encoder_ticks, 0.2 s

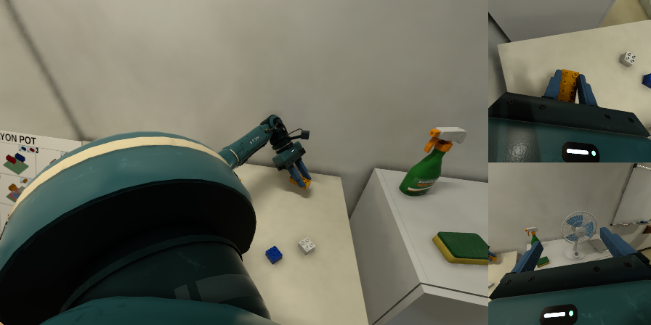R joints 49 63 -4 132 -113 61 11, 456 -237 1253, 89 45 -7, 45 -84 30, 110. L joints 28 47 -1 59 -93 94 -88, 490 443 807, 24 -67 -70, -94 -35 1, 30. Torso joints 347. Base. Head 62 38. Camera 70 76 1288, 37 70 -61, 88 -47 0
2602,2763,2007,3552,766,2740,2175,110,2365,2588,2033,2714,990,3120,1052,30,347,0,0,2048,2753,2480

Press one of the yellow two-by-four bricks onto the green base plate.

2602,2763,2007,3553,766,2740,2176,110,2337,2596,2051,2737,997,3106,1072,0,347,0,0,2048,2752,2479
